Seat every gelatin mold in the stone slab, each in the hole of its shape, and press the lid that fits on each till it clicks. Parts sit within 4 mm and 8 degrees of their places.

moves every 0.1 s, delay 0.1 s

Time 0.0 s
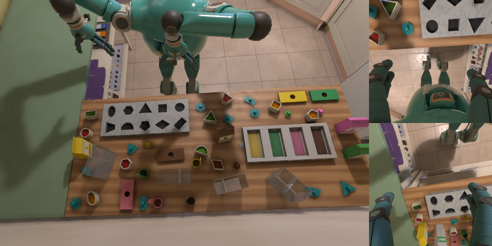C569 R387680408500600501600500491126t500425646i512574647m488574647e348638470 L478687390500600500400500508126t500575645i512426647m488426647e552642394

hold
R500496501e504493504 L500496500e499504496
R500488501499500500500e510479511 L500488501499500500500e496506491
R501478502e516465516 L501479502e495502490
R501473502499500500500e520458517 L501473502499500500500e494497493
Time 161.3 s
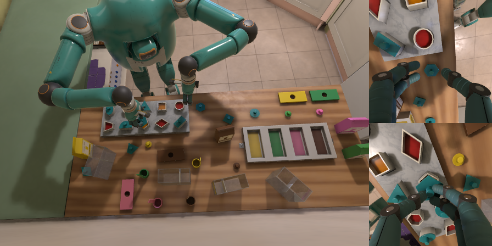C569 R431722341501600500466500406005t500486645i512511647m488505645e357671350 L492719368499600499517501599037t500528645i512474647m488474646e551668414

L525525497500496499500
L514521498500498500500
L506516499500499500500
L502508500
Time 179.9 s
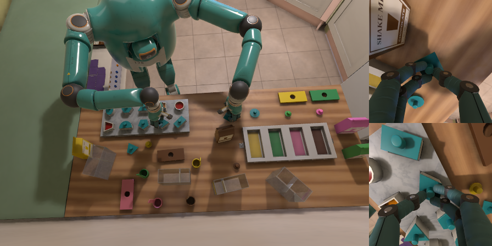C569 R453732343501600496458497409008t500484644i512514646m488506645e379673349 L537731349500600499454500589004t500512645i512486646m488496645e557671422

R500499500t500488501i500512500m500518501 L471469517500491500500
R500498500t500491501m500516501 L463472518501490500500
R500495500m500511501 L457476516501489500500
R500490500t500498501i500503500 L453480513500490500500
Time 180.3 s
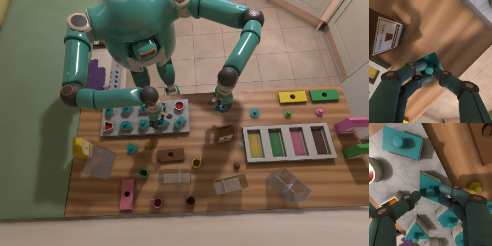C569 R453731343500600496458497409032t500474645i512525646m488523646e379672349 L524718356500600500443501582004t500512645i512486646m488496645e557665424

R499484498501501500500 L450484510500491501500
R497480496501503500500 L449488507501490501500
R494481491500507500500 L449490507501490500500
R492484486500511500500 L448491507500490500500
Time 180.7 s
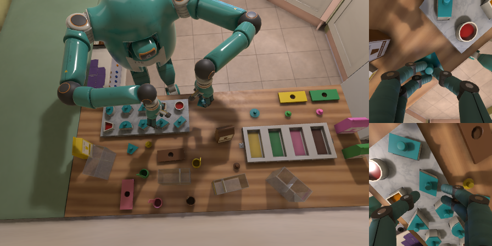C569 R453723342500600497455497411036t500473646i512526646m488526646e378669349 L502711360500600500431500573004t500512645i512486646m488496645e553663417

R490487481501515500500 L448493507500489501500
R488490478501517500500 L448495507500489501500e474494474
R486493477501518500500 L448500507500490500500
R484495477500518500500 L448506507500491500500
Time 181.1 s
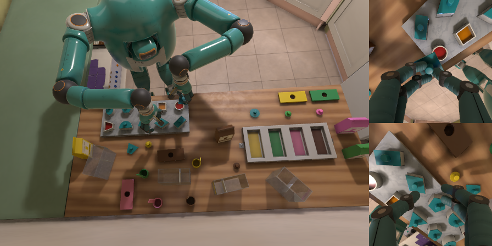C569 R448718333500600498436498423036t500473646i512526646m488526646e376666349 L480708363500600500421501561004t500512645i512486646m488496645e543661406

R481495478500518500500 L451512506500491501500
R477497479501518500500 L455516506500491501500
R474499482501519500500 L464518505500493501500
R471502485500519500500 L474520504500495500500
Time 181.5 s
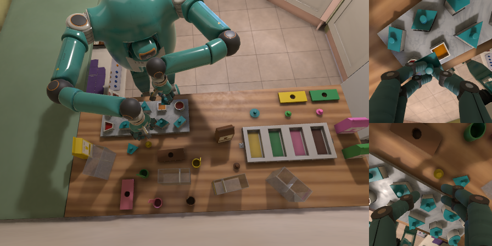C569 R440716324499600499418499443036t500473646i512526646m488526646e371664349 L459714365500600500414500551004t500512645i512486646m488496645e530663395

R472504488500518499500 L485518502500497500500
R474507490500518499500 L493514501500498501500
R475510491501518500500 L498508501
R476513492501518500500
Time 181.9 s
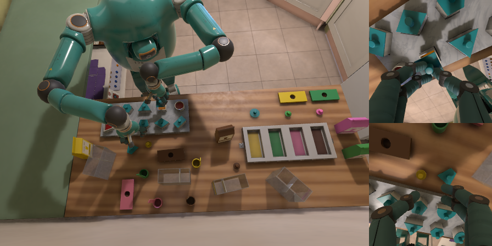C569 R428718318500600499405500468036t500473646i512526646m488526646e361665349 L453721366500600500412500547004t500512645i512486646m488496645e524667391

R478515494500518500500
R481516495500517500500
R486518496500514500500
R490520496500511499500
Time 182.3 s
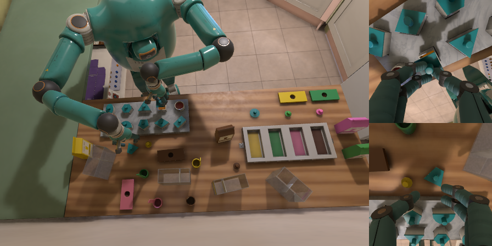C569 R419725315500600500400500493036t500473646i512526646m488526646e354668351 L453721366500600500412500547004t500512645i512486646m488496645e525667391

R494519498500507499500
R497515499500504500500
R499508500
hold
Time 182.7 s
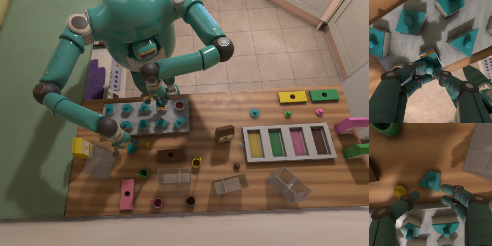C569 R417732315500600500400500503036t500473646i512526646m488526646e352672351 L453721366500600500412500547004t500512645i512486646m488496645e525667391

R500500500
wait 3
L500501500
L499501501
L499501501
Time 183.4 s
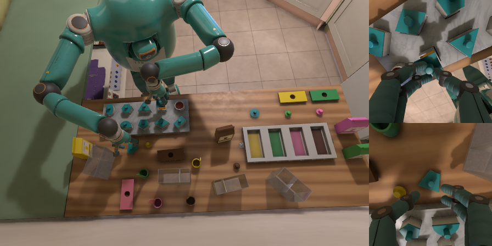C569 R417732315500600500400500503036t500473646i512526646m488526646e352672351 L453721366500600500412500547004t500512645i512486646m488496645e525667391

hold
hold
R500505499t500505500i500495500m500496500 L500505501498501499500
R499511499 L500510501497501498500
R499516500t500505500m500496500 L500512501498500498500
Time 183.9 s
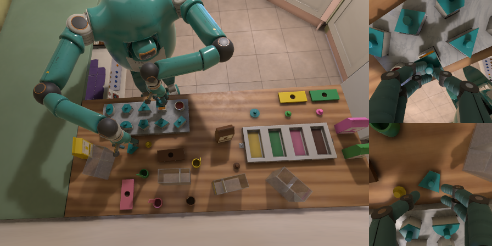C569 R417732314500600500400500503035t500473646i512526646m488526646e352672351 L453722366500600499412501547004t500511645i512486646m488496645e524668391

R499517500t500505500i500495500m500496500 L500512501499500499500
R500516500t500505500i500495500m500496500 L500512501
R500513500t500505500m500496500 L500510500
R500509500t500505500i500495500m500496500 L500509500
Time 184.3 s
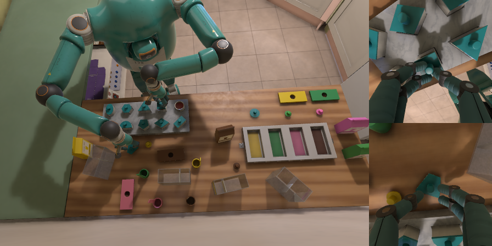C569 R416739314500600500400500503023t500480646i512520646m488521646e352675352 L453727367502600497412503547004t500512645i512486646m488496645e524670391

R500505500t500505500i500495500m500496500 L500508500
Rt500505500i500495500m500496500 L500508500
Rt500505500i500495500m500496500 L500509500
Rt500505500i500495500m500496500 L500510500
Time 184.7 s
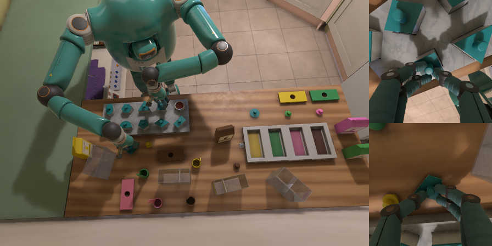C569 R416742314500600500400500503012t500486646i512514647m488516646e352677352 L453730366502600497412503547003t500511644i512486646m488496645e524672391

Rt500500499i500500499m500496501 L501512500500500499500t500498500
Rt500499499i500500499m500496500 L501512500
Rm500495500
R500500498m500494500
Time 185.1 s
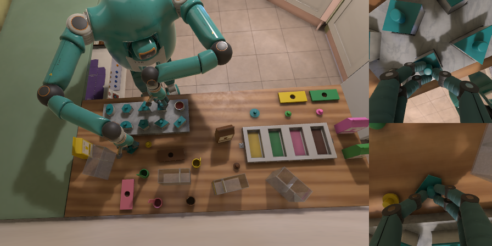C569 R416742315500600500400500503009t500486646i512514647m488512647e352677352 L453731367502600496412504548002t500509643i512485646m488496645e524672391

Rm500495500
Rm500497500
Rt500503499i500498500m500499499
R500499498t500506498i500496499m500498498
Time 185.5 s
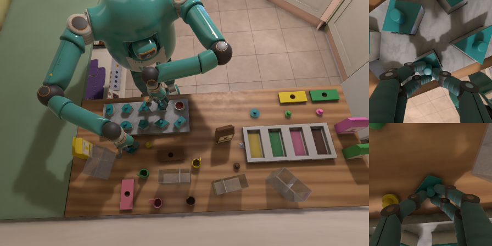C569 R416742315500600500400500503007t500486645i512514646m488506647e352677352 L453731367502600496412504548002t500509643i512485646m488496645e524672391

R500499497
Ri500495498m500498499
hold
hold
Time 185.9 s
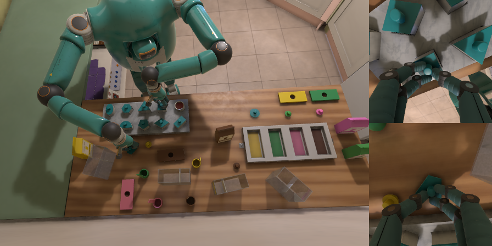C569 R416742314500600500400500503004t500488645i512514647m488505645e352677352 L453731367502600496412504548002t500509643i512485646m488496645e524672391

R501494499 L502506500t500499500i500503500
R500487499500499500500 L502501500t500499500i500501500
R500479500500497500500 L502499500t500502500i500498500m500498500
R499475502500495500500 L501497500t500503500i500497500m500497500
